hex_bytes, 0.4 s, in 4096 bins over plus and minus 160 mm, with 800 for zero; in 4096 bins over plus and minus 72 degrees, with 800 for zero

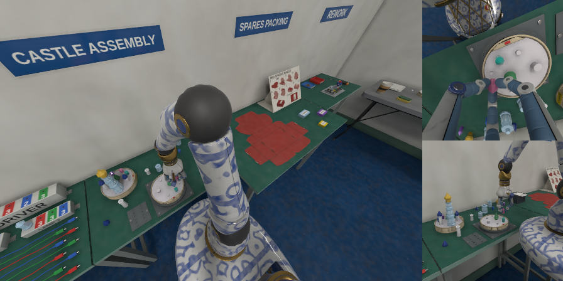R -171 641 342, -1 100 1, -96 -1 27, 11, tips 0 -13 145, 11 7 145, -12 7 145. Base. Camera 739, 0 73 68, 100 0 0

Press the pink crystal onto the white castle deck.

80D7EE8A2800800800B41800800800800800800800800800800800800
